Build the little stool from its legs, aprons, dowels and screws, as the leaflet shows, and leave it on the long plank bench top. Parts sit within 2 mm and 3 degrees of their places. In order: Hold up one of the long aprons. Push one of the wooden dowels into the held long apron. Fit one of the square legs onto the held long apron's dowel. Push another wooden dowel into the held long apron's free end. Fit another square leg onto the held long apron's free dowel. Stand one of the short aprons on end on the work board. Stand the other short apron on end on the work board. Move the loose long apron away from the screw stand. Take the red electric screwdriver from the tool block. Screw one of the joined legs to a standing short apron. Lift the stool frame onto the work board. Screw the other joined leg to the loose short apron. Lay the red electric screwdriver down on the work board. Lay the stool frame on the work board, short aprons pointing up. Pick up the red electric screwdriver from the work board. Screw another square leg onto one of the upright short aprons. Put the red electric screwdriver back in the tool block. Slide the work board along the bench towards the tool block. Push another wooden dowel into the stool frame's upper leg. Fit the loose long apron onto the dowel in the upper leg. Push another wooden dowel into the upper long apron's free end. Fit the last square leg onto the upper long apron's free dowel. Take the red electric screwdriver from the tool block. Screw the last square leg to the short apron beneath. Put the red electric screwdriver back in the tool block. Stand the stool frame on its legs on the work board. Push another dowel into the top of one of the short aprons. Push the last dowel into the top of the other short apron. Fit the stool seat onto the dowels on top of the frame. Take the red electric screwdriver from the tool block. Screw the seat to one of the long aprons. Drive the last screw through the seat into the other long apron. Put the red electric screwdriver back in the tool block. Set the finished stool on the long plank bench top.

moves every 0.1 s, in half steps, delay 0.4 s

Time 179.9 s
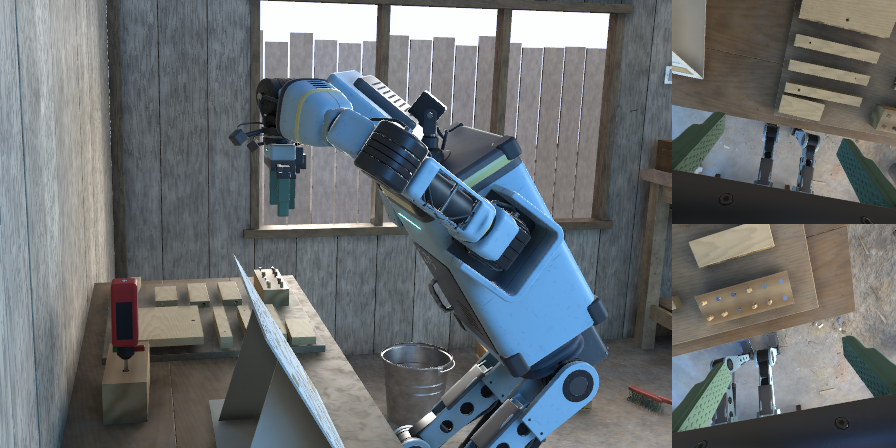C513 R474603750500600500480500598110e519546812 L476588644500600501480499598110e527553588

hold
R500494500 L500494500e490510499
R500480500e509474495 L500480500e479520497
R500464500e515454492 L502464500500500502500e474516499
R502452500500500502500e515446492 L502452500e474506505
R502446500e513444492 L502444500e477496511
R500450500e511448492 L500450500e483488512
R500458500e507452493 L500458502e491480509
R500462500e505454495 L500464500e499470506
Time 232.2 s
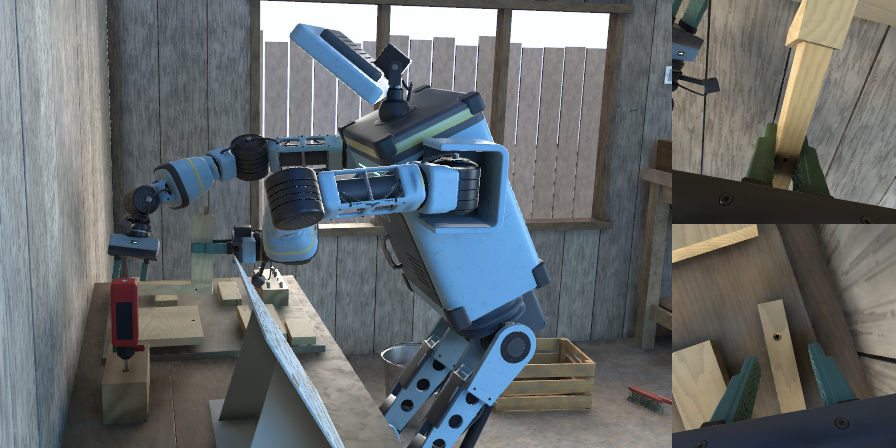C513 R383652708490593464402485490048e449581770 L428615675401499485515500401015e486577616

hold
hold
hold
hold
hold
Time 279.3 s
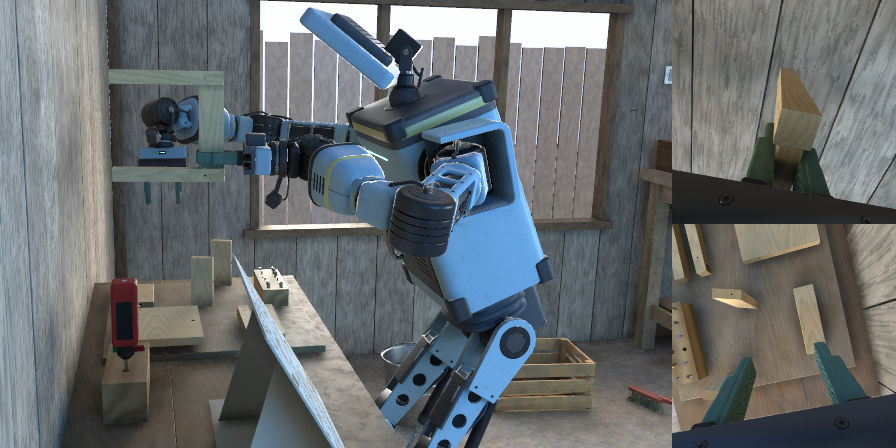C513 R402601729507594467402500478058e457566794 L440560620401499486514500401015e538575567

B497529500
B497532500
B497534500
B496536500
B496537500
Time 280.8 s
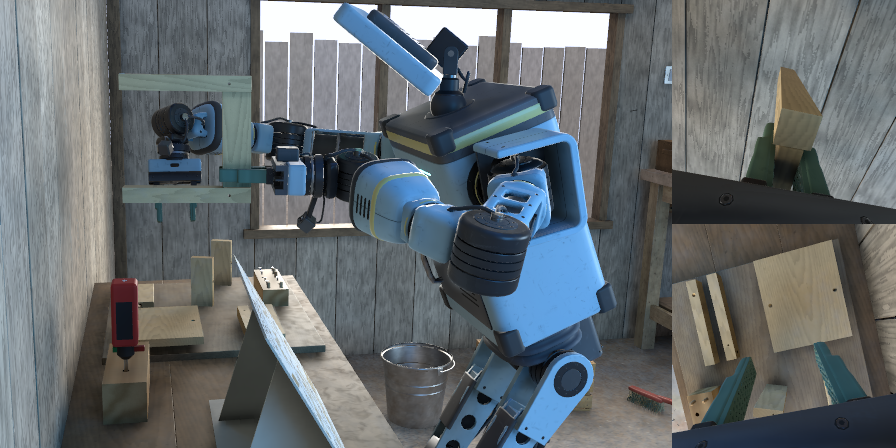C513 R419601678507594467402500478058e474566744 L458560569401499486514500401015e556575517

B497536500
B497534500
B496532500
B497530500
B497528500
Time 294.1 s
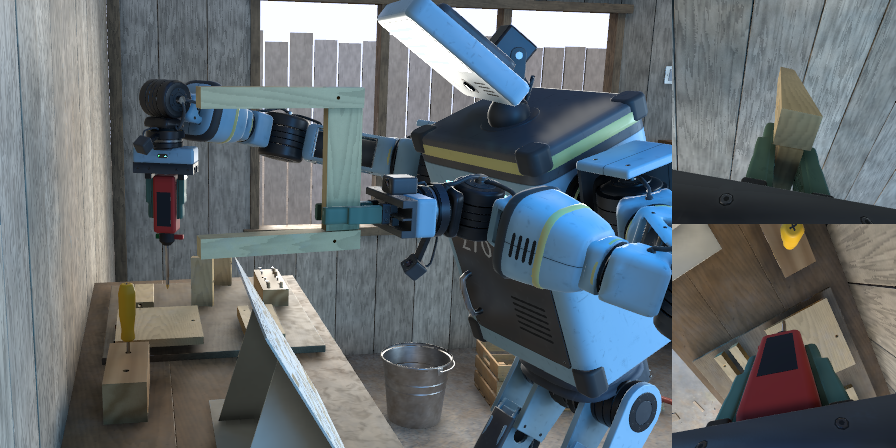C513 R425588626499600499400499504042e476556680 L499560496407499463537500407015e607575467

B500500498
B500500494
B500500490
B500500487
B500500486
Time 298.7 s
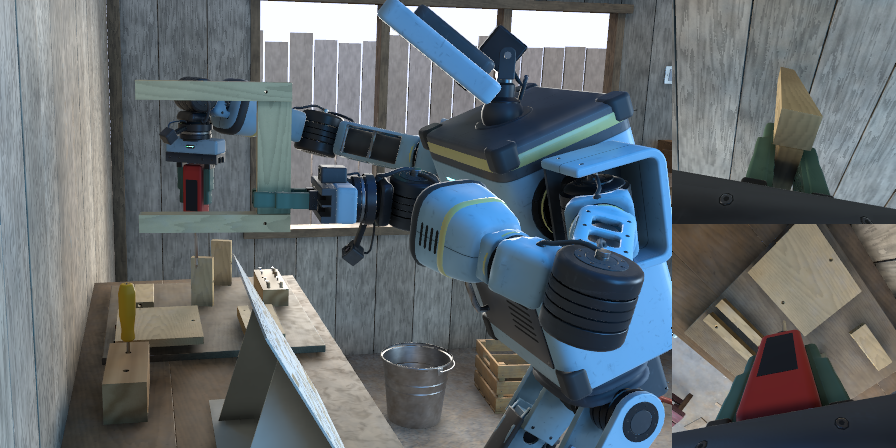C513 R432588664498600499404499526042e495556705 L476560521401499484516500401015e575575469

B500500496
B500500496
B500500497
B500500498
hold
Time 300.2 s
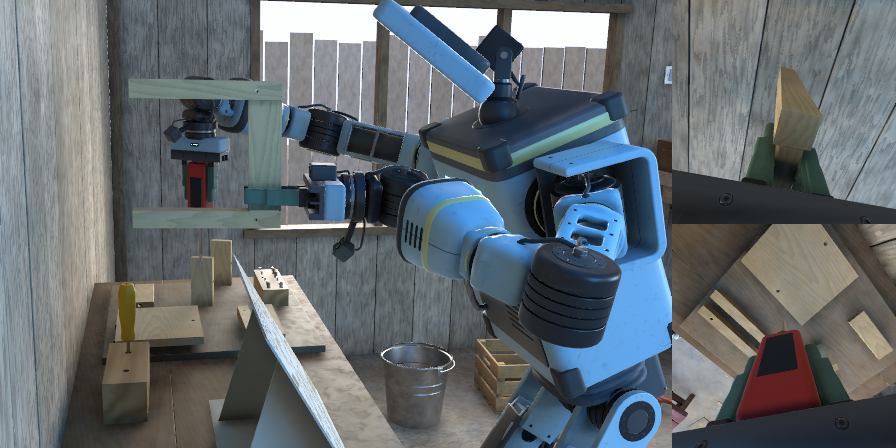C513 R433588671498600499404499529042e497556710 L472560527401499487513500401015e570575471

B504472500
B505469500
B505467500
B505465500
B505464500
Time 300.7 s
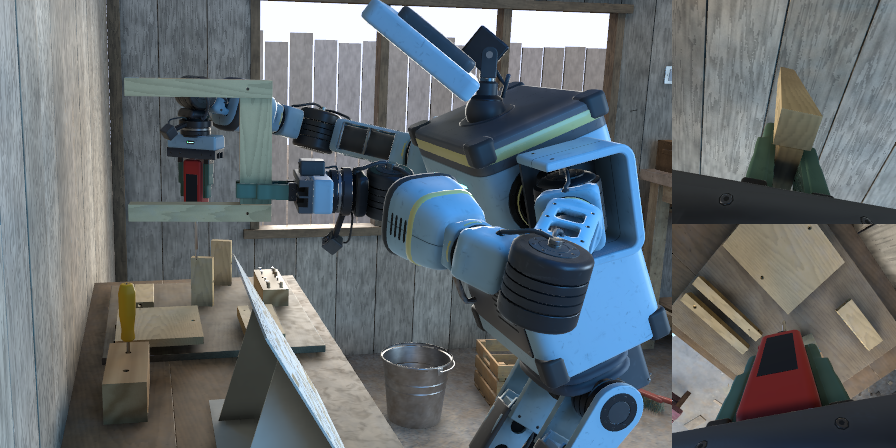C513 R429588683498600499404499529042e493556721 L468560539401499487513500401015e566575482

B506463500
B506462500
B506461500
B506460500
B506461500
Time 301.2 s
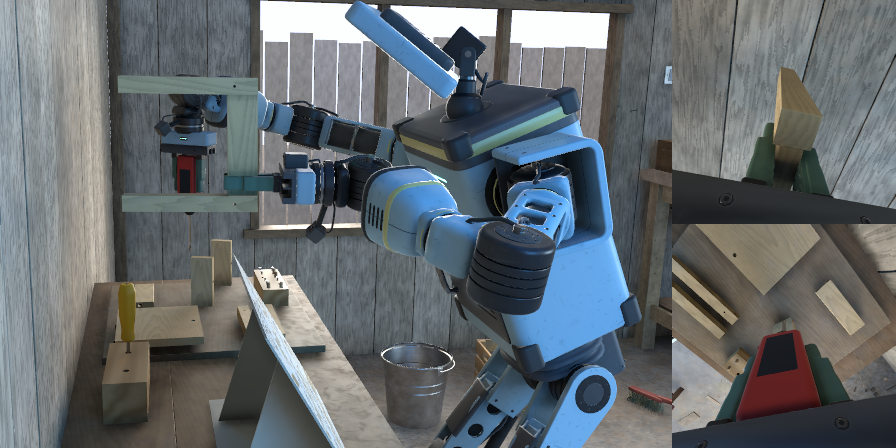C513 R422588700498600499404499529042e486556738 L461560556401499487513500401015e559575499

B506461500
B505462500
B505463501
B505465500
B505466500
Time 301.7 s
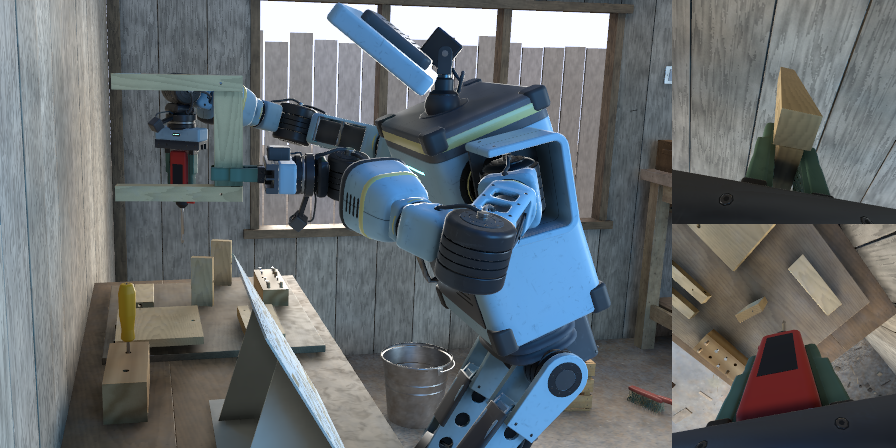C513 R414588720498600499404499529042e478556757 L453560576401499487513500401015e551575518

B505468500
B505471500
B504474500
B503476500
B503479500
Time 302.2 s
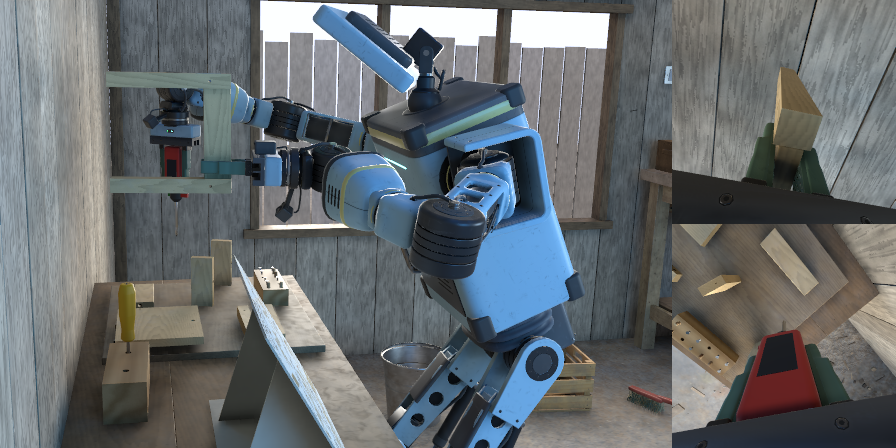C513 R407588738498600499404499529042e471556776 L446560594401499487513500401015e544575537

B503482500
B502485500
B502489500
B501493500
hold
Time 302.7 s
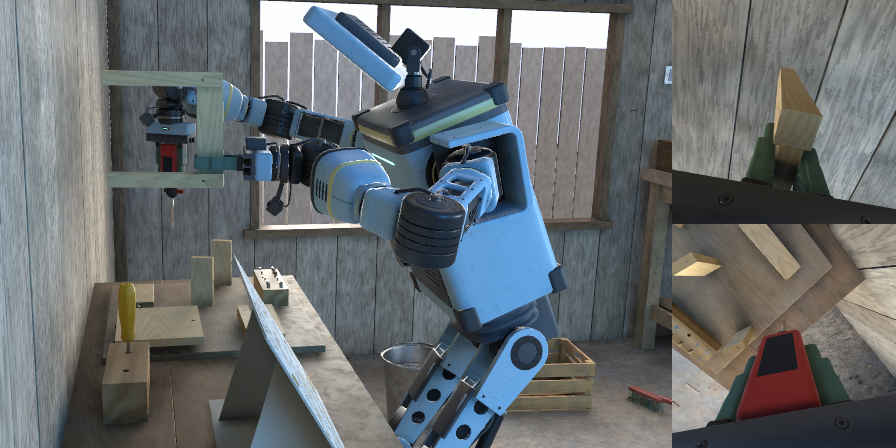C513 R402588751498600499404499529042e465556791 L441560608401499487513500401015e539575552

hold
hold
hold
R500512500e496520499 L498512500500500500500e494528503
R498528500500500498500e490550497 L498530500e489566506
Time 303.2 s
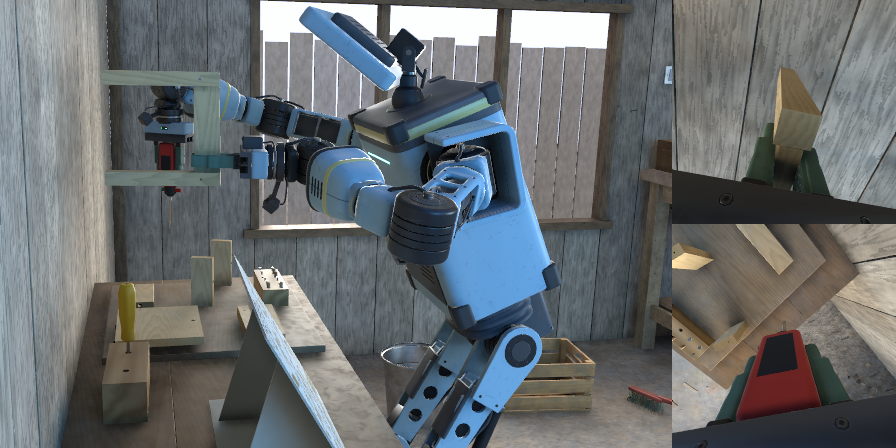C513 R401588754498600499404499529042e464556794 L440560610401499487513500401015e537575555

R500540502e485568496 L498540500e485586508
R500524500e488560498 L500526500e485576508
R502504500500500502500e492540497 L504506499e489552508
R502494500500500502500e496520497 L504494501e493526507
hold
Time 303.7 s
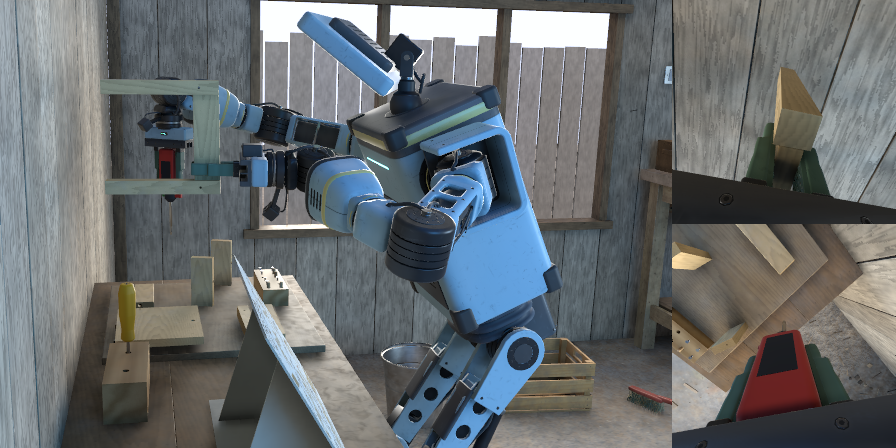C513 R400593754500600499404500529042e463561794 L439565610401500487513500401015e537582555

hold
L500504500
hold
R502496500
hold
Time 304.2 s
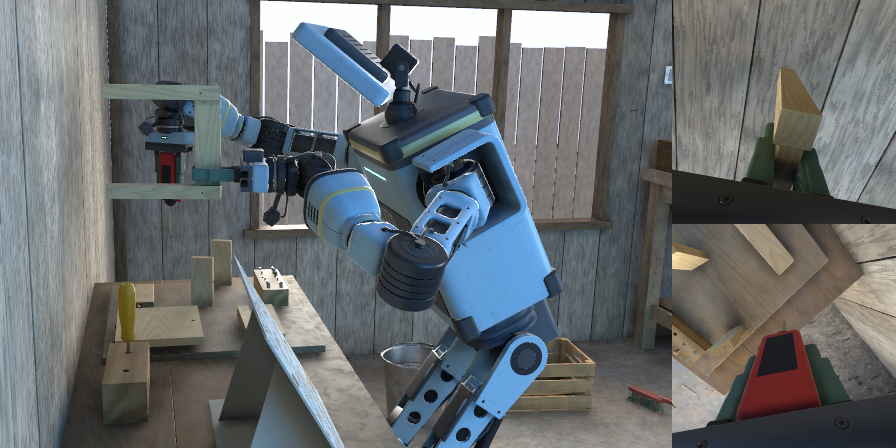C513 R401594754499600499404499529042e461570793 L440566610401499487513500401015e534593557

R521500489500490500500e508500513
R549506473500478500500e516494528
R581508455500464500500e523478539
R601510442500454500500e528462541
R613514437500448498500e527458535
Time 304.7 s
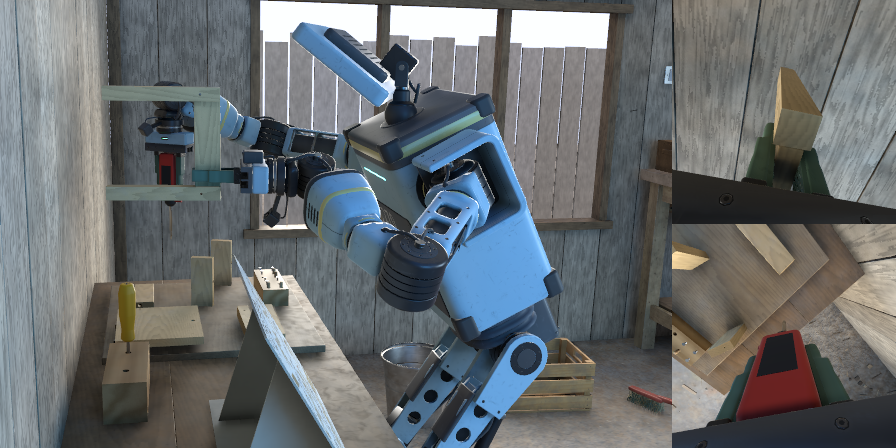C513 R402594753499600499404499527042e462570794 L440567610401499487513500401015e534594557

R617516436500446498500e517474520
R619516436502446498500e505492505
R616516434502446498500e495500495
R614514434499446496500
R614514434499446496500
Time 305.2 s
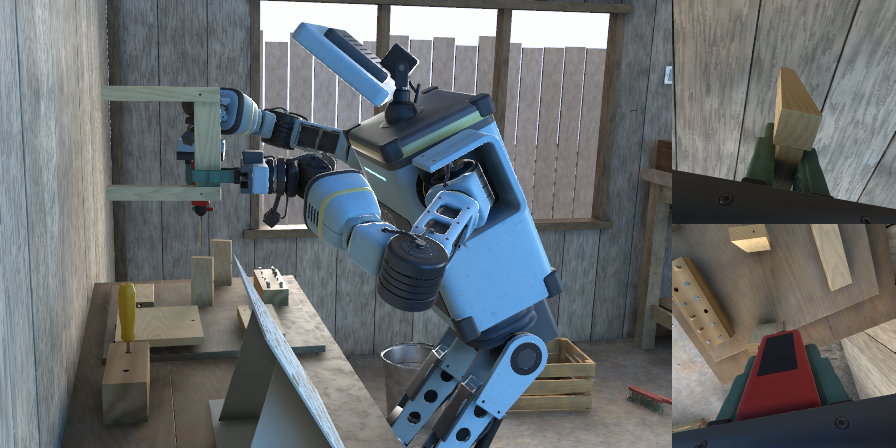C513 R425598740498600499400498490042e467564802 L440567610401499487513500401015e534594557

R600512444500454498500
R579510455500464498500
R549504473500478498500
R521500489
R504498497500498500500
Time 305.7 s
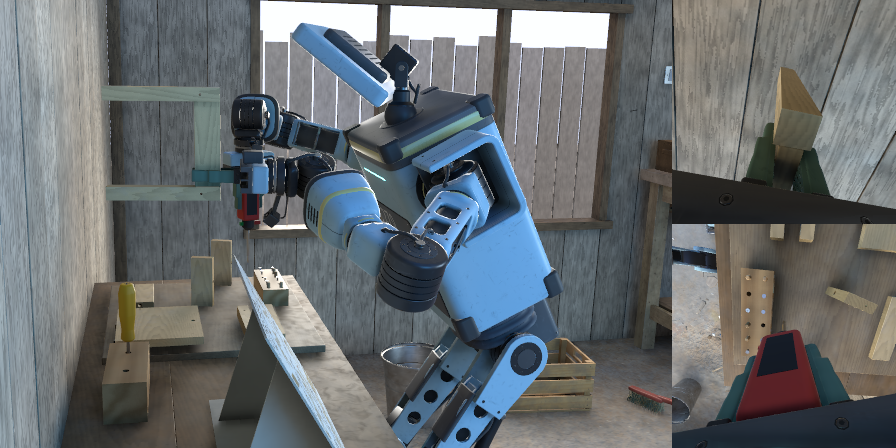C513 R455602723499600500417499445042e465563799 L440567610401499487513500401015e534594557

hold
hold
R500514498498500500500
R502530498
R504530499
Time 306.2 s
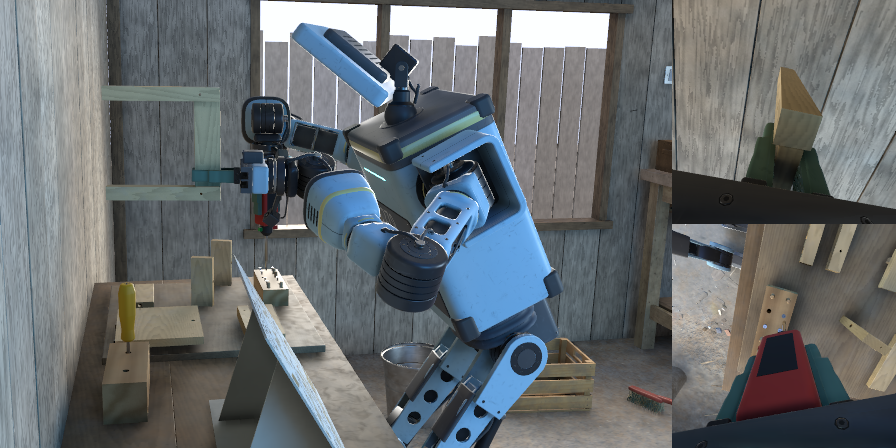C513 R464604718500600500425500434042e463563794 L440567610401499487513500401015e534594557

R502518498
R502512498
R502510500
hold
R500508502
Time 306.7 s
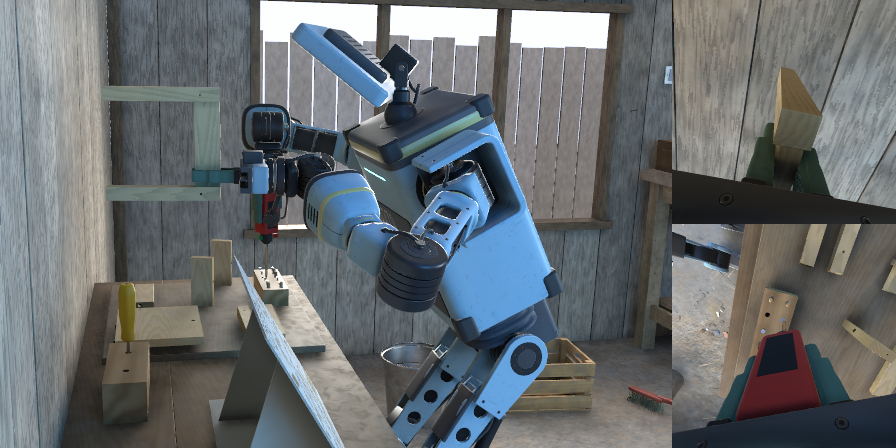C513 R464609718500600499425499434042e462566795 L440567610401499487513500401015e534594557

hold
hold
hold
hold
hold
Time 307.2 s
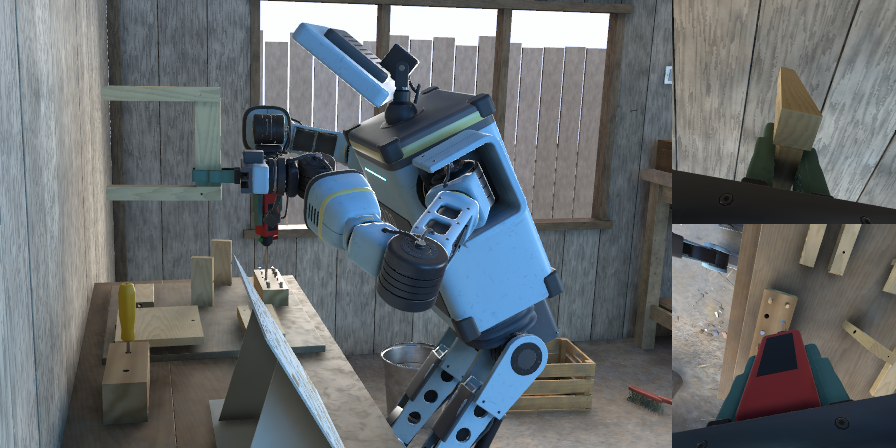C513 R464610718499600499425499434042e462566795 L440567610401499487513500401015e534594557

hold
hold
hold
hold
R502500500
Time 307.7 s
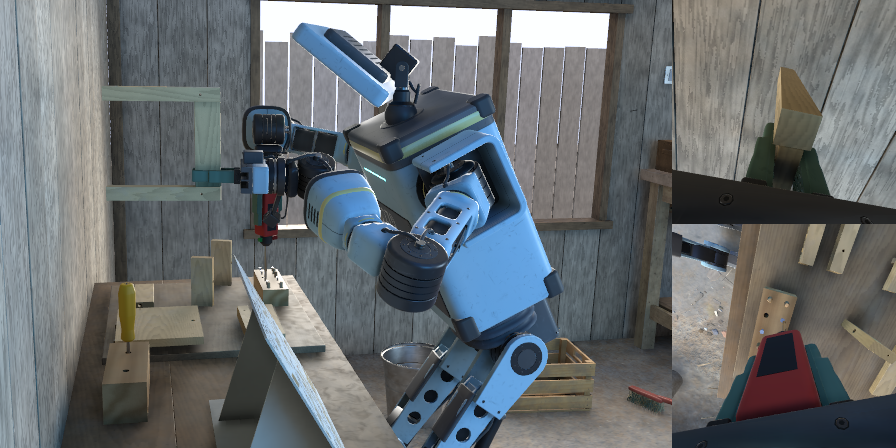C513 R464610718499600500425499434042e462566794 L440567610401499487513500401015e534594557

R502490500
R502480500
R500470500e502482500
R500462500e502476500
R500452500e502474498
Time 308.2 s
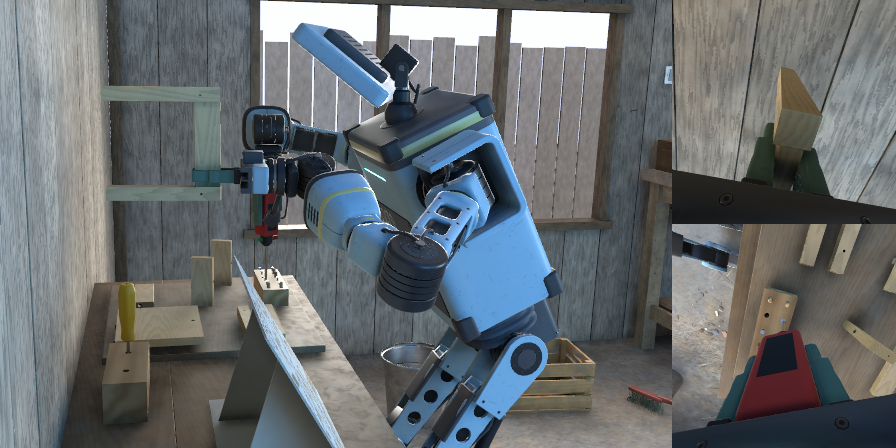C513 R464610718499600499425499434042e462566794 L440567610401499487513500401015e534594557

R500446500e501470496
R500438500e503468494
R500444500e508460497
R500450500e512452498
R500468500e508470499
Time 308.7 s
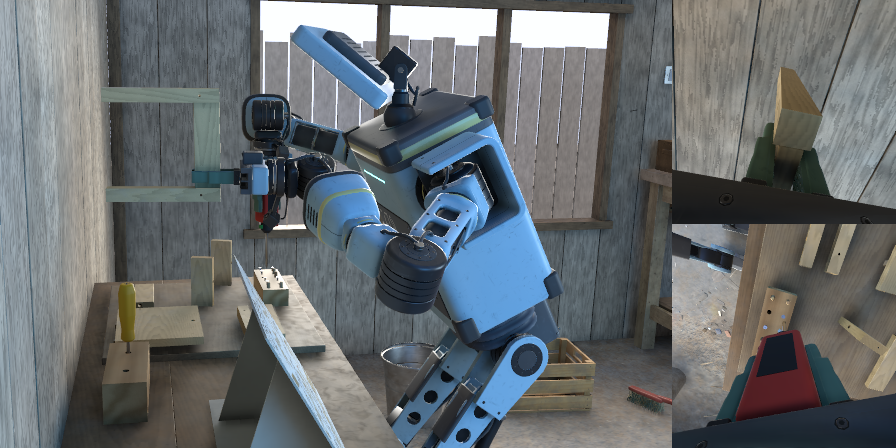C513 R464600718500600499425499434042e463562794 L440567610401499487513500401015e534594557

Re502492502
hold
hold
hold
B500499500
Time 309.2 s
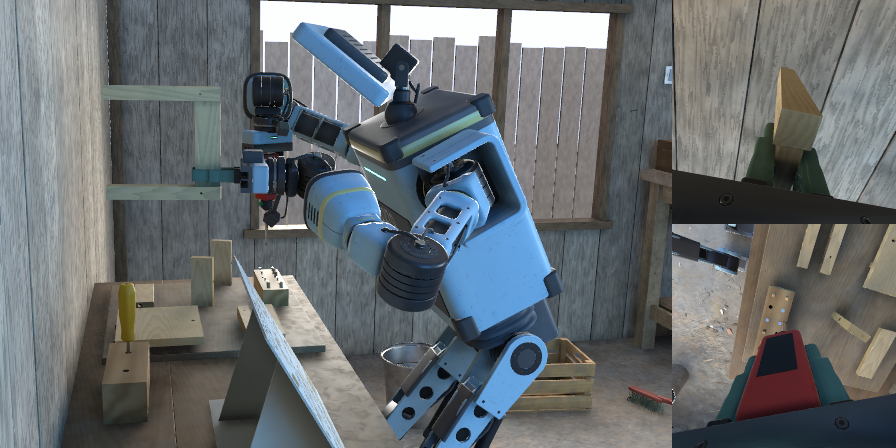C513 R464588718500600499425499434042e465552793 L440566610401499487513500401015e534593557

B500496500
B500492500
B500486500
B500479500
B500474499
B500470499
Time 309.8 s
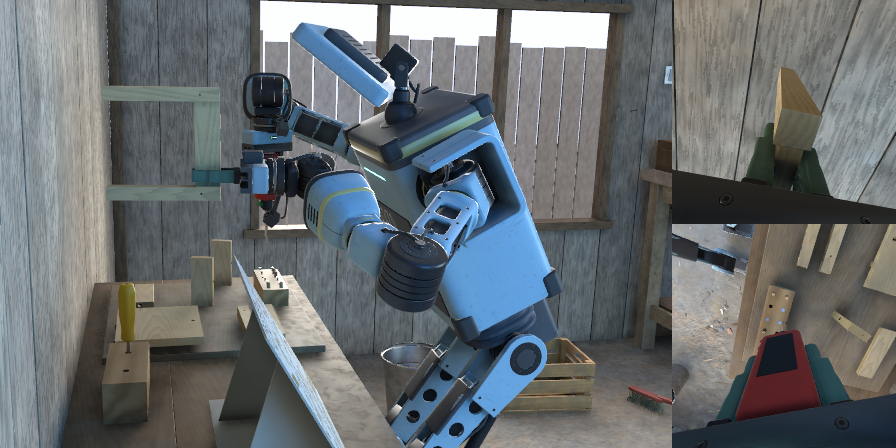C513 R464588719500600499425499434042e464553794 L440567611401499487513500401015e534594557

B500467499
B500465500
B500465500
B500465500
B500466499
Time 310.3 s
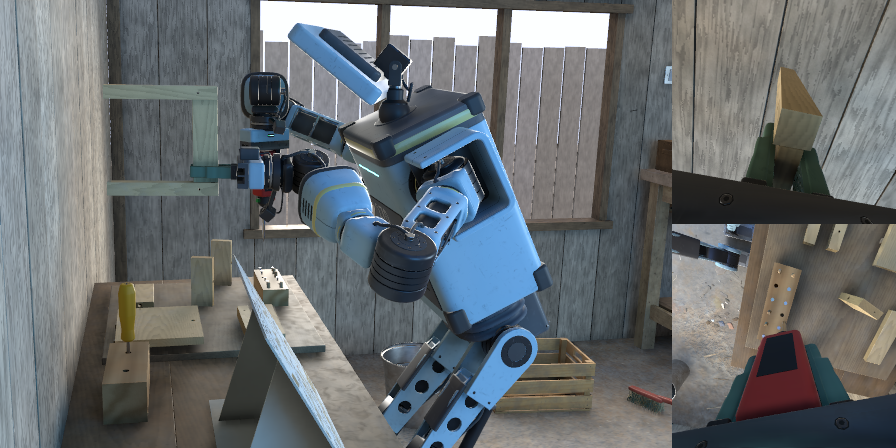C513 R461589731500600499425499434042e462553805 L436567624401499487513500401015e531594569

B500468499
B500472499
B500476500
B500481500
B500487500
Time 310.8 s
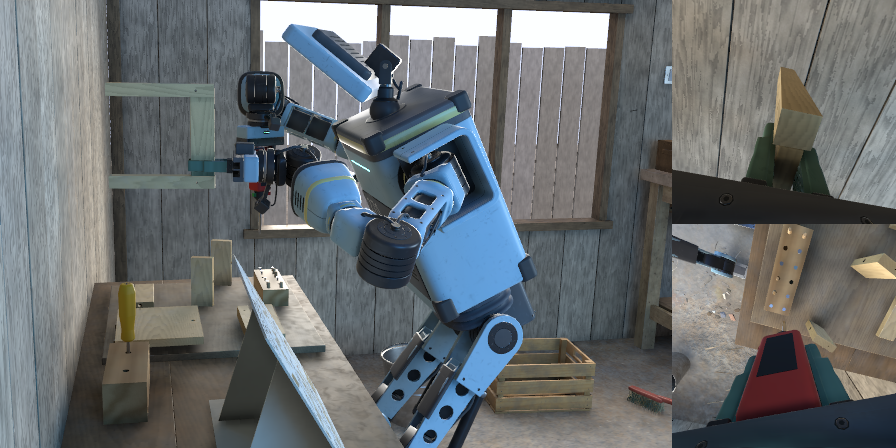C513 R457589750500600499425499434042e458553824 L432567643401499488512500401015e527594587

B500493500
hold
hold
hold
hold
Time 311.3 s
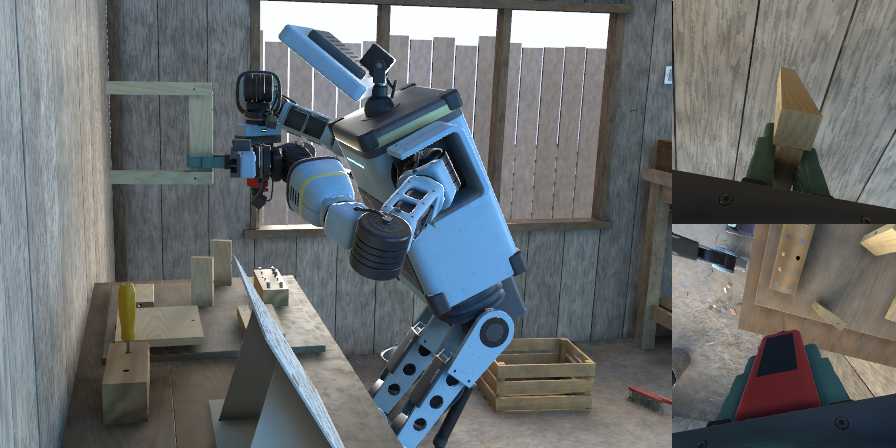C513 R455589761500600499425499434042e456553836 L430566653401499488512500401015e524594599

hold
hold
hold
R498494498500484500500 L502516516516502502500
R496488499500466500500 L504534534535504503500
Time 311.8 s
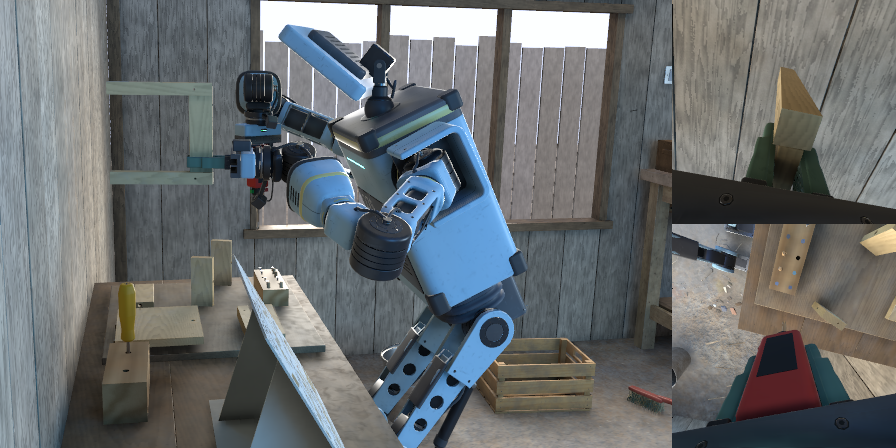C513 R455589761500600499425499434042e455553836 L430567653401499488512500401015e524594599

R492484497500452500500 L507550550549506504500
R489482495500442500500e501486496 L508556559557510505500
R489482495500436500500e504482497 L508562563561510504500
R491480495500436502500e505476493 L509562565563510504500
R491480495500436500500e503480492 L507564566563508504500
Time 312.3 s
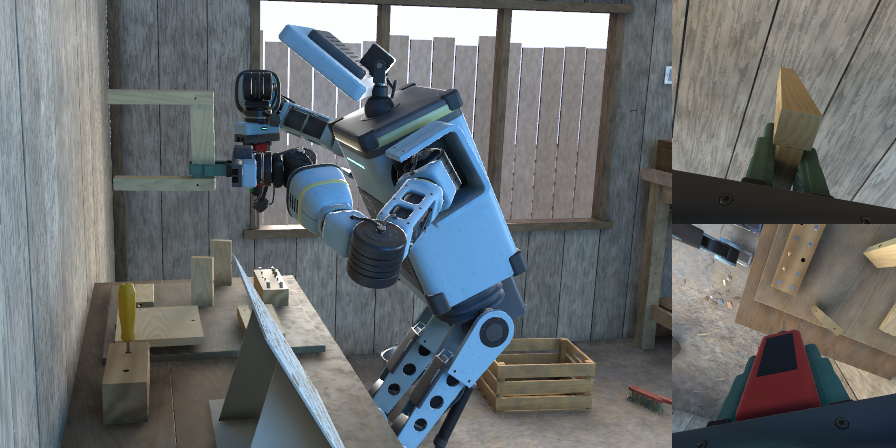C513 R454587760500600499437499423042e455553836 L430571658401500489510517402015e523598601

R491480495500436500500e501486494 L506562564561508502500
R490480497500436500500e505480495 L508564563561508500500
R490480497500436500500e503484494 L509562565563510500500
R489480495500436500500e503484494 L507560570561510500500
R491482495500436500500e503484494 L502560576558508498500
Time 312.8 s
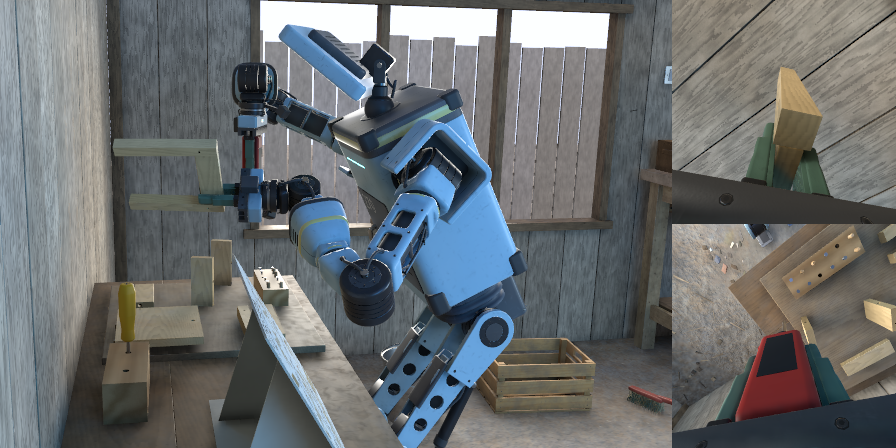C513 R451582759500600499490499400042e456549834 L432588675400500497502568427015e520619613

R491480495500436500500e503484494 L497554585550506499500
R490480497500436500500e505482495 L494544590538506501500
R490480497500436500500e503486494 L488536594526504499500
R489480495500436500500e499492490 L483528597518504500500
R489480495500436500500e503486492 L481520597512502500500
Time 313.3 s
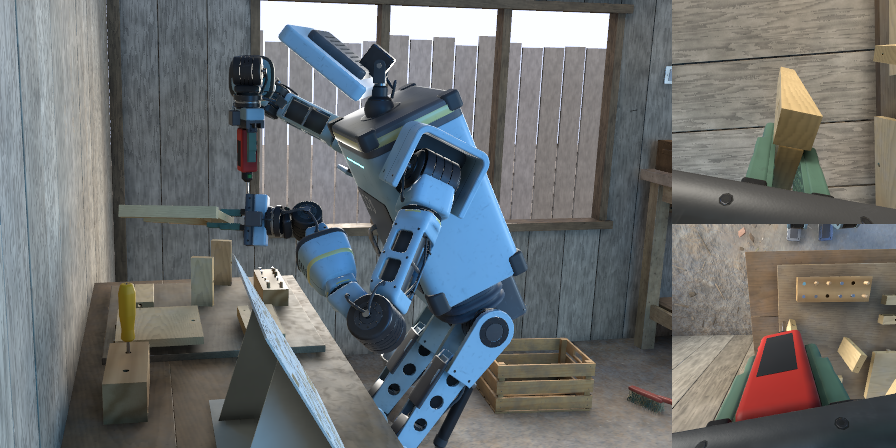C513 R448577758500600499553499415042e456544832 L434606696400500505499598479015e527644638

R489482495500436500500e503486492 L481520597508502499500
R491480495500436500500e499494492 L481516597506502499500
R492480497500436500500e503486494 L480518591506502499500
R489482495500436500500e503488494 L487532566
R489482495500436500500e499494490 L495538535502500502500
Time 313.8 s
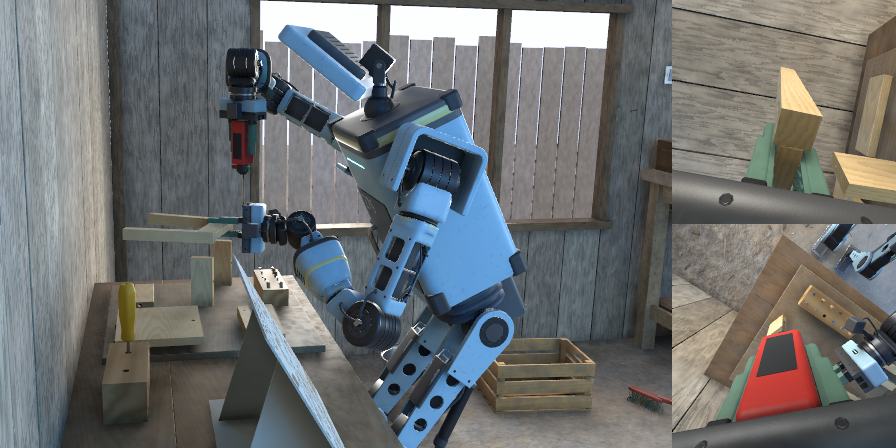C513 R445573757500600500589500454042e457541830 L430614720400500507500600496015e525651659

R489488493500436500500e501490490 L500528512
R487490494500436500500e501490492
R485494494500436500500e496498488 L500500498
R483498494500436500500e499496490
R483498492500436500500e498494488
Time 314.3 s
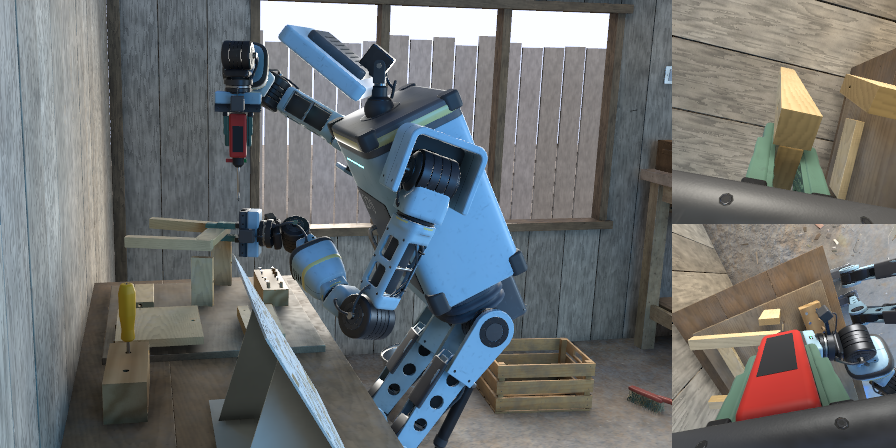C513 R442568756500600500598500519042e457538827 L426621737400500508500600500015e523652676

R483498492500436500500e494502489
R481504492500436500500e496498488
R481504492502436500500e498496488
R481500492500434500500e494502487
R483502492500436498500e494502489
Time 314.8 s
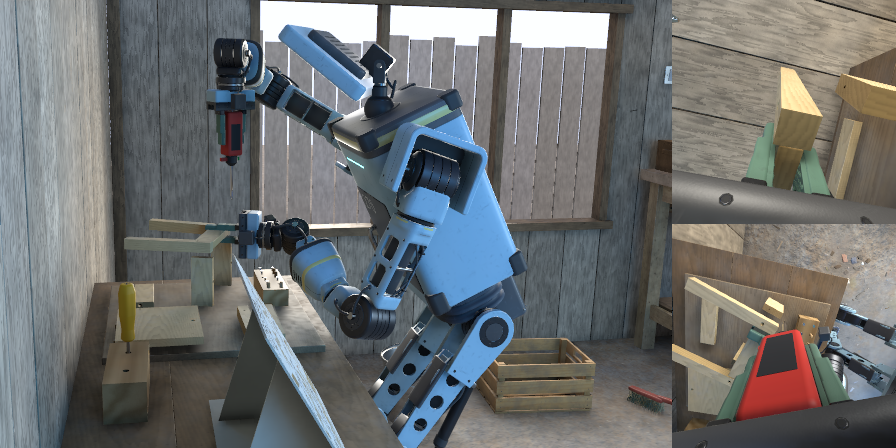C513 R438568754499600500575501566042e457537825 L426621737400500508500600500015e523652676

R483502492500436498500e499494490
R483502492500438500500e496498488
R485502494500448500500e494504489
R489500495500460500500
R494498497500478500500
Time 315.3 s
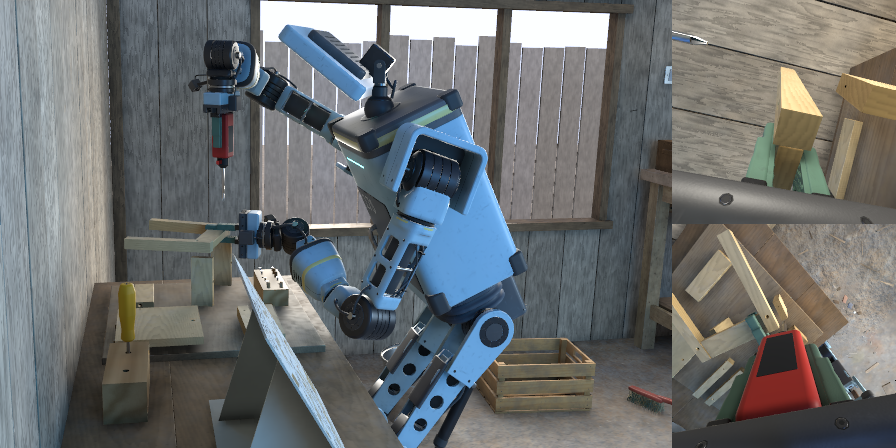C513 R433569752500600500524500597042e455538822 L426621737400500508500600500015e523652676

hold
hold
hold
R522526499500486500500 L505500475
R546556496500470500500 L512500452
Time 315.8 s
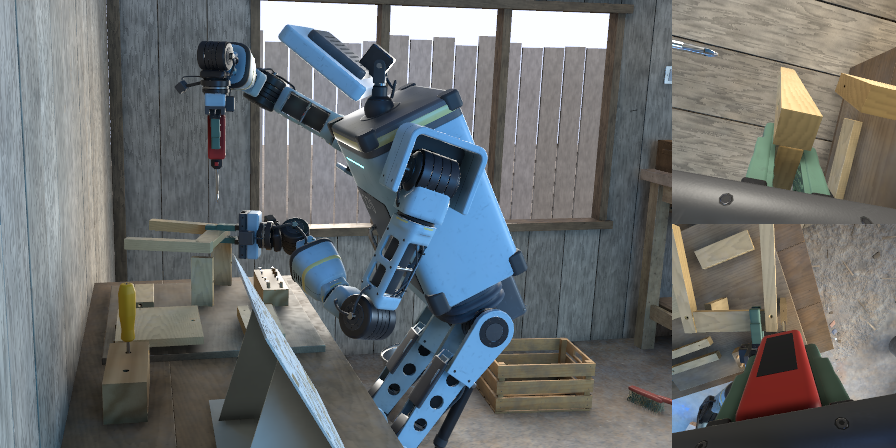C513 R430569750500600500488500599042e454539820 L426622737400500508500600500015e523652676

R563576492500460500500 L515500444
R573584490500454500500 L511498448
R578592492500452500500e489540511 L506498467
R574592492500454498500e489538506
R566578493500458498500e490530499
R554560493500466498500e491522493
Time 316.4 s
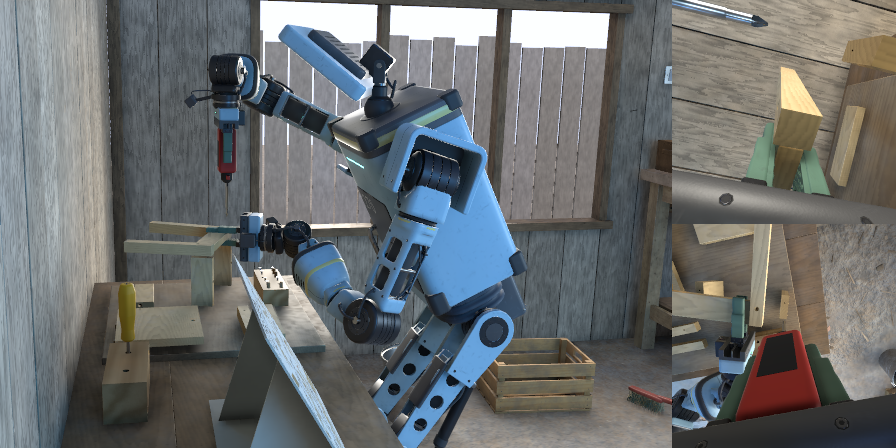C513 R438580750499600500470499596042e453544823 L428622729400500508500600500015e526653669

R530534496500482500500
R510510499
hold
hold
R500514500500500498500
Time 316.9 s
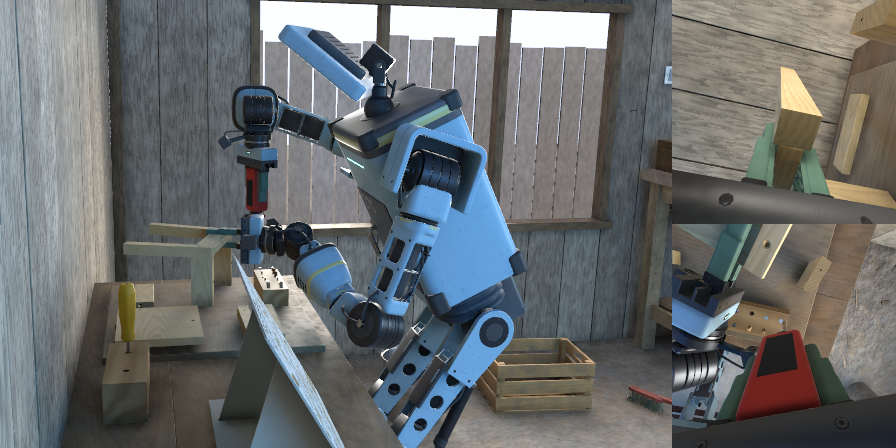C513 R457604747499600500434499575042e450553824 L429621725400500508500600500015e527653665

R502528500
R502522502
hold
hold
hold
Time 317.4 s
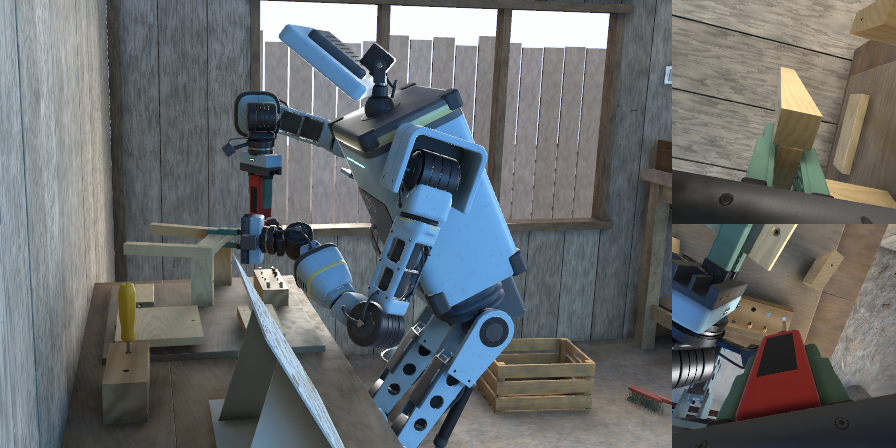C513 R457606747500600500434500575042e450554824 L429622725400500508500600500015e527653665

R498502498
R497508496
R499510496
R500510498
hold
hold
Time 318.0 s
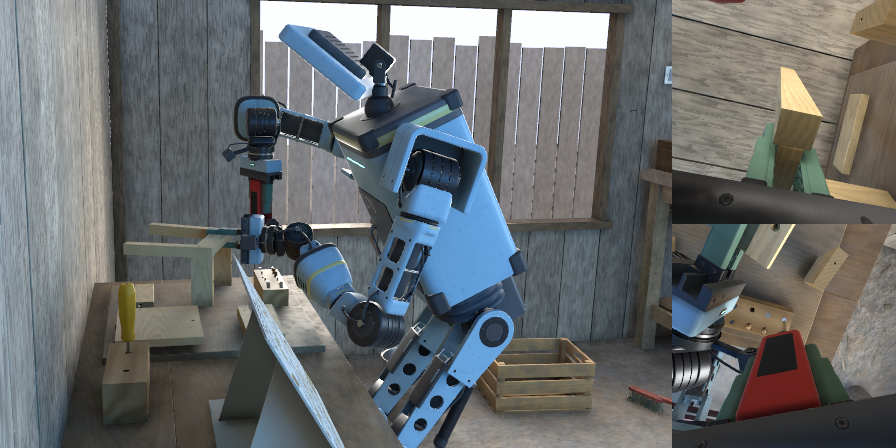C513 R457609747499600500434500575042e449556824 L429622725400500508500600500015e527653665

R500502500498500500500
hold
hold
hold
R500494500
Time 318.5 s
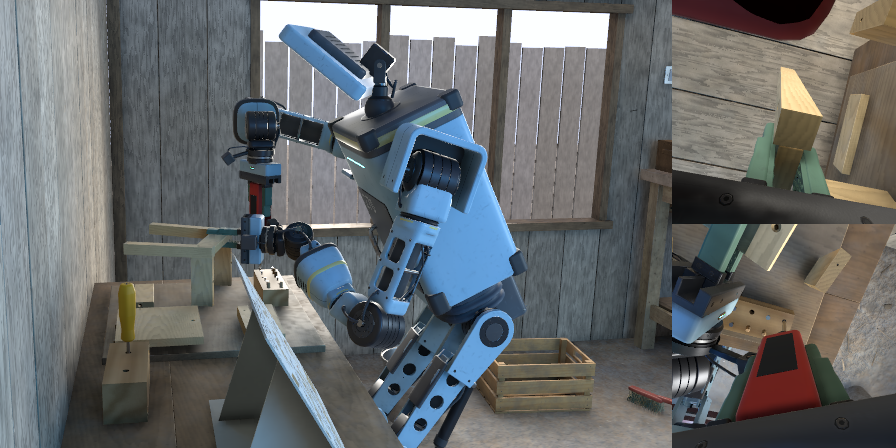C513 R457610747500600500434499575042e449557823 L429622725400500508500600500015e527653665

R500486500
R500474500
R500466500
R500458500
R498448500
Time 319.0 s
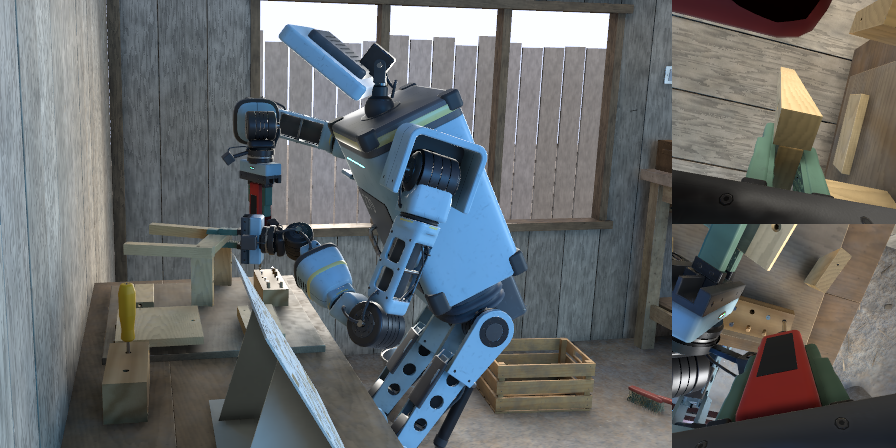C513 R457610747499600500434500575042e449557824 L429622725400500508500600500015e527653665

R488442502500506500500e510466501
R474438501500516500500 L501498504
R448430505502534500500 L494492529
R426422508502548500500 L485490552498498498500
R415416511500554500500 L485506552
